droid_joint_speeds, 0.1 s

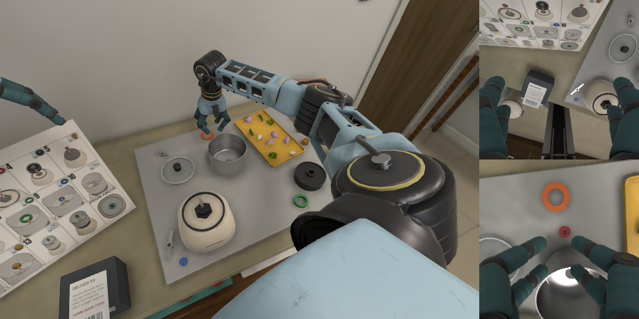R joints 57 51 -54 67 -115 83 -54, 575 -418 125, 13 -3 -99, -44 -90 -4, 25, tips 18 -21 131, 19 21 131, -19 21 131, -19 -21 131. L joints 111 -12 -105 23 -65 101 -55, 579 0 380, 0 0 -100, 0 -100 0, 112, tips 19 66 131, 19 -66 131, -19 -66 131, -19 66 131. Torso joints 818. Base. Head -46 50. Camera 108 -58 653, 44 -46 -77, -72 -69 0

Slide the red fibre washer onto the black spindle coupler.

[-0.06, -0.14, -0.06, -0.29, -0.04, -0.26, -0.30, 0.77, 0.000, 0.000, 0.000, 0.000, 0.000, 0.000, 0.000, 0.000, 0.000, 0.000, 0.000, 0.000, 0.01, 0.02, 0.00, 0.04, 0.00, -0.01, 0.02, 0.00, 0.000, 0.000, 0.000, 0.000, 0.000, 0.000, 0.000, 0.000, 0.000, 0.000, 0.000, 0.000, 0.000, 0.000, 0.000, 0.00, 0.00, 0.00]
